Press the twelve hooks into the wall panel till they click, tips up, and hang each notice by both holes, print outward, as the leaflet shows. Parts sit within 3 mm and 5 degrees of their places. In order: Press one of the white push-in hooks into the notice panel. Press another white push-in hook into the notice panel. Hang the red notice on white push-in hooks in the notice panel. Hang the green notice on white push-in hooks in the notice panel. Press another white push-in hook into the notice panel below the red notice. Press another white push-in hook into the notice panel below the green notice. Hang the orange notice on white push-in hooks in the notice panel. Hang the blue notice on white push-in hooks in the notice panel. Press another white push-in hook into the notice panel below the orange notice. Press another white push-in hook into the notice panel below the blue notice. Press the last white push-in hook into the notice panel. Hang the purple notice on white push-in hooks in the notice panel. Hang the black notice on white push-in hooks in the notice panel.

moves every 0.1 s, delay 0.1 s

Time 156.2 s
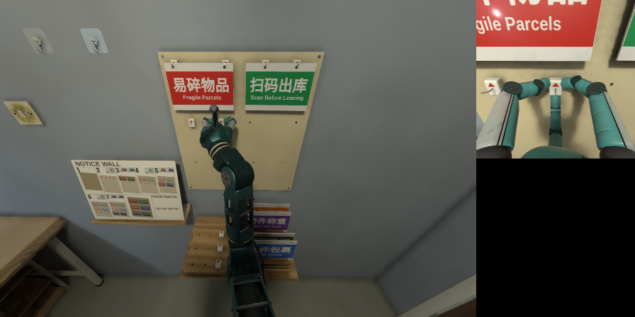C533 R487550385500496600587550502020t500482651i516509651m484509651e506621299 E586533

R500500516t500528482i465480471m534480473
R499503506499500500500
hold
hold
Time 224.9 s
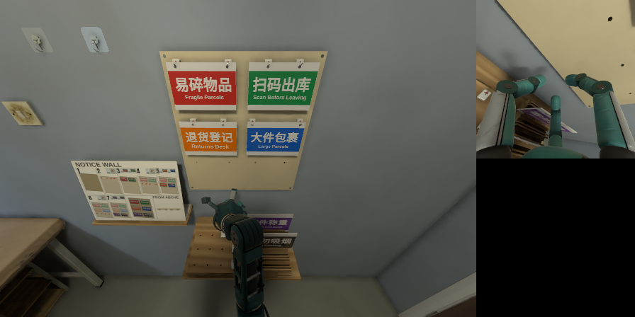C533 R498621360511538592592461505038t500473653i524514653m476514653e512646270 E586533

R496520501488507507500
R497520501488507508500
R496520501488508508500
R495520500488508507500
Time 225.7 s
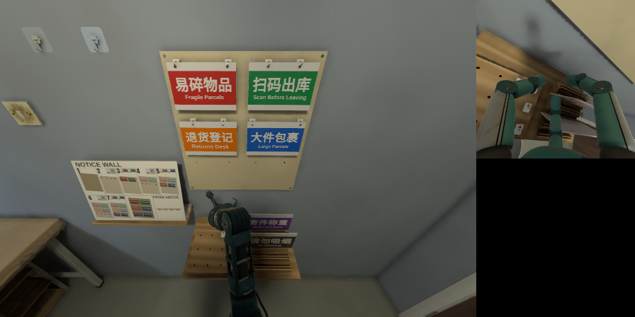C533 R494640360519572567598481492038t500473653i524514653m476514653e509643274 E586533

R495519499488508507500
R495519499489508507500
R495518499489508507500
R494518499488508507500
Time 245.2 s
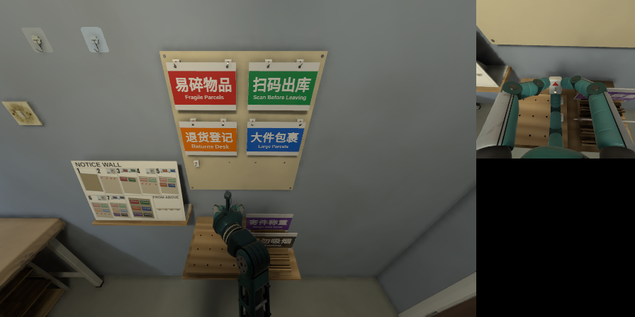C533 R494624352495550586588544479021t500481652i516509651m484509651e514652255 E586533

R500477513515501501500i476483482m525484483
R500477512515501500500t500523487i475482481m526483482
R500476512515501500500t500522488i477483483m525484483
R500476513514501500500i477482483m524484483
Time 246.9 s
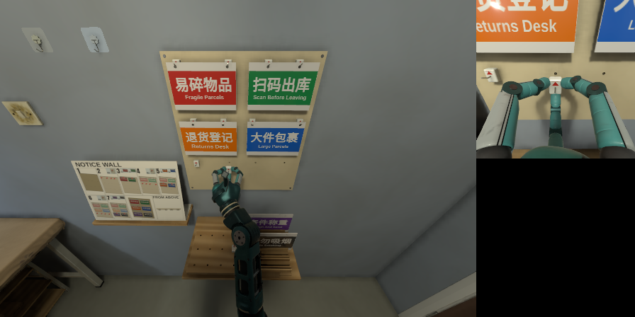C533 R493595373500496600587550502021t500481652i516509651m484509651e513648265 E586533

R501497512499499500500i477481483m524483484
R501498513i477481483m524483484
R500500512i477481483m524484484
R500500509i477481483m524484484
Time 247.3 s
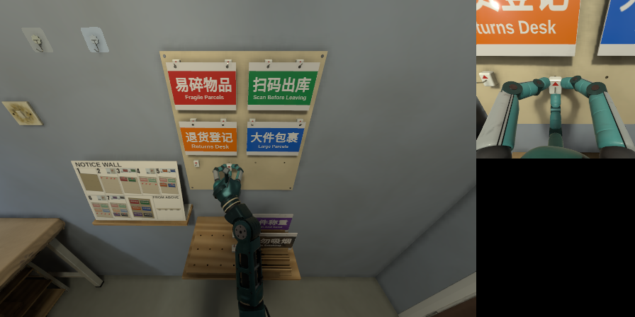C533 R493594377499497600587550502021t500481652i516509651m484509651e513647269 E586533

R500500506i477481483m523484484
R500499505i477481482m523484484
R500500505i477481482m523484484
R500500504i478481482m523484484
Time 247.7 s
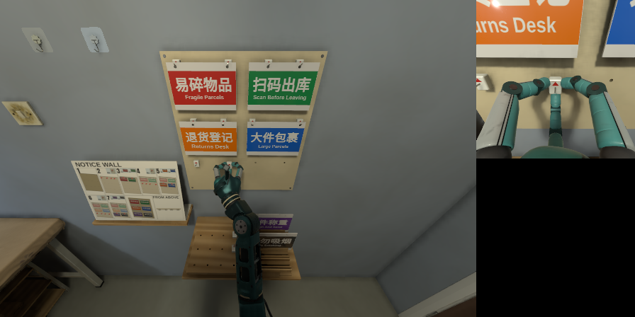C533 R493594380499497600587550502021t500481652i516509651m484509651e513645271 E586533

Ri478481482m523484484
Ri478481483m523484485
Ri478481483m523484485
Ri478481483m523484485
R500500502i478481483m523484485
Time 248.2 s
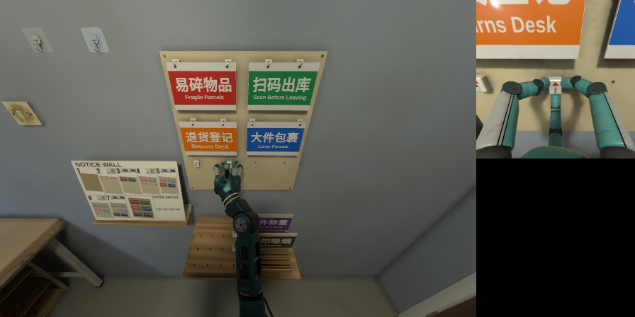C533 R493594382499497600587550502021t500481651i516509651m484509652e513645272 E586533

R500499506i478480483m523484485
R500499509t501523488i478480483m523484485
R500499510t501523487i478480483m523484485
R500500513500500500500t501526485i474479479m526482481
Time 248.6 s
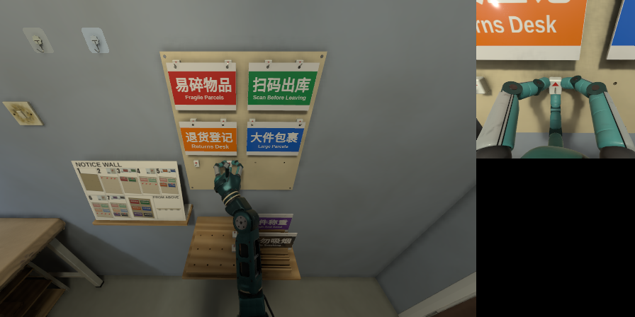C533 R493594384499497600587550502021t500481651i516509651m484509651e513644274 E586533

R500500515t500527484i469482476m533481475
R500500515t500529482i466480472m536479471
R501500513m535480472
R501499507
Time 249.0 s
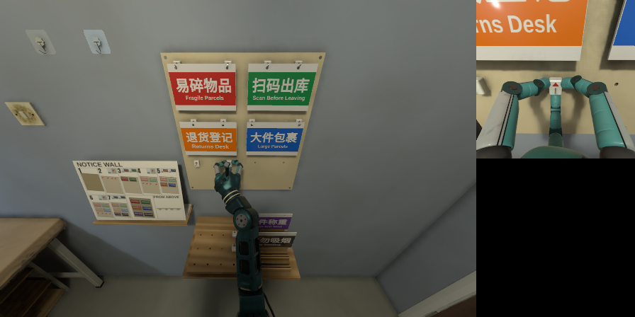C533 R493594385499497600586550503020t500482651i516509650m484509650e513644276 E586533

R500499501
R500499497
R500499494
R500499494t500527484i468482476m533481475
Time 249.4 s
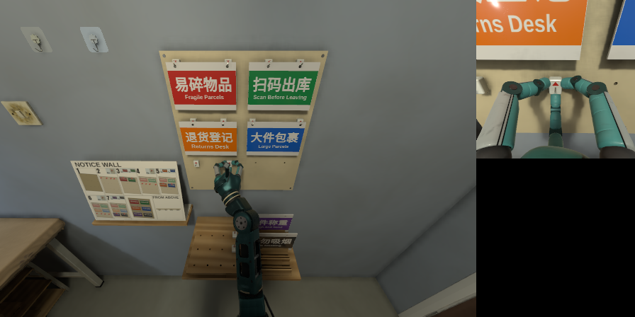C533 R493594383499497600587550502020t500482651i516509651m485509651e513644272 E586533

R500499494t500528483i467481474m533481474
R501499494t500529482i466480472m535480472
Rm535480471
Rt500523487i473484480m528484480
Rt500508497i490494495m510494495
Rt500499500i501500500m499500500
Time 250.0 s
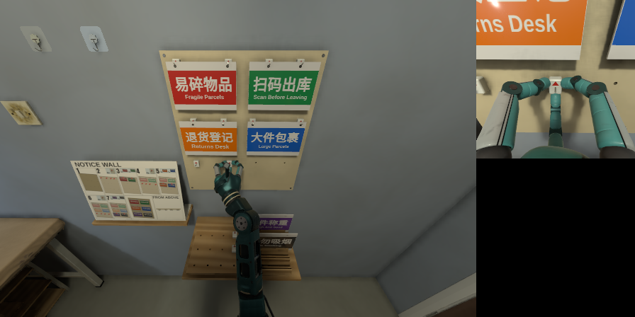C533 R493594382499497600587550502020t500481651i516509651m485509651e513644272 E586533

Rt500499500
Rt500499499i501501499m499501499
Rt500499499i501501499m499501499
Rt500496499i504502500m496502499
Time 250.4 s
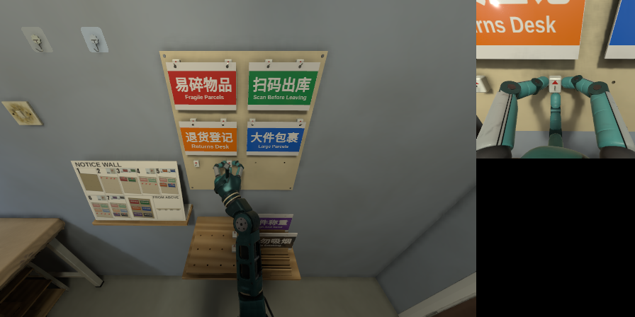C533 R493594382499497600587550502025t500478652i517510651m482510651e513645272 E586533

R499500500t500495500i505503501m495503500
Rt500496501m496503501
Ri503502501
R500500497
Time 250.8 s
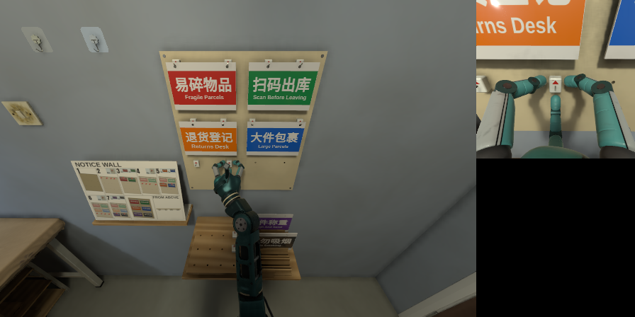C533 R493594382499497600587550502035t500474651i522513651m478513651e513645272 E586533

R500500485
R500501473499500500500
R500508474495499500500
R501515482491499500500
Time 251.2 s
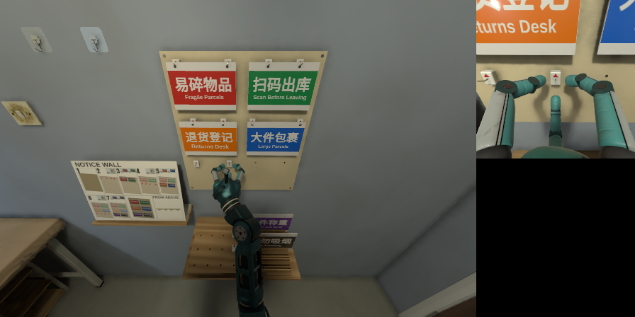C533 R493595374499499600587550502037t500473652i523513652m477513652e513647268 E586533

R502519487489499500500
R502520488489498500500m499500501
R500522490487498499500
R499524492485499499500
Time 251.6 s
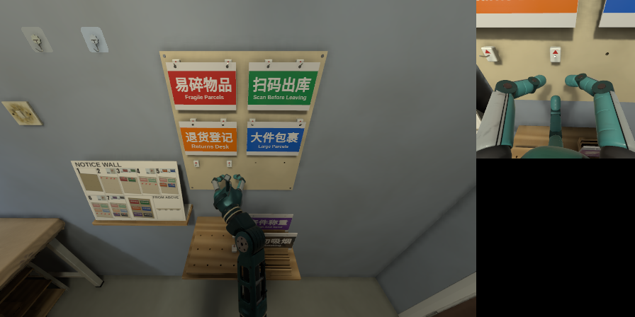C533 R494602368497513599587550497037t500473652i523513652m477513652e514649263 E586533

R499525494484499500500
R499525494484499500500
R499524494484499500500
R499525494483499500500
